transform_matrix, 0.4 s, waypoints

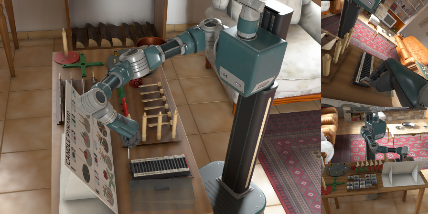R 564 1 141, -5 3 -100, -77 64 6, 0, tips 15 37 125, 24 50 125, 7 52 126, -10 43 55, -22 42 51. Base. Camera 1135 877 1155, -49 -61 -63, -80 59 5
matrix: -0.636 -0.770 -0.053 0.564 -0.772 0.635 0.027 0.001 0.013 0.058 -0.998 0.141; gripper: 0.000; thumb: 0.015 0.037 0.125; index: 0.024 0.050 0.125; middle: 0.007 0.052 0.126; ring: -0.010 0.043 0.055; little: -0.022 0.042 0.051
base: 0.000 0.000 0.000

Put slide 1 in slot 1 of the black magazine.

matrix: -0.498 -0.866 -0.054 0.559 -0.867 0.497 0.019 0.027 0.010 0.057 -0.998 0.126; thumb: 0.018 0.049 0.122; index: 0.023 0.048 0.124; middle: 0.006 0.047 0.123; ring: -0.010 0.044 0.055
